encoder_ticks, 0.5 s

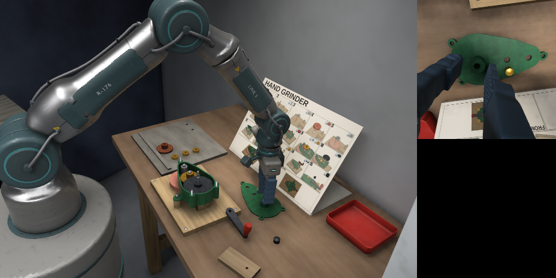R joints 30 50 94 0 36 16, 544 -297 48, 0 -1 -100, 72 70 0, 37. Torso joints 257. Base. Camera -213 -674 759, 66 52 -54, 62 -78 1
2389,2613,3116,2044,2458,2231,37,257,0,0,2048

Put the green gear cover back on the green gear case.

2393,2652,3110,2044,2423,2227,37,257,0,0,2048
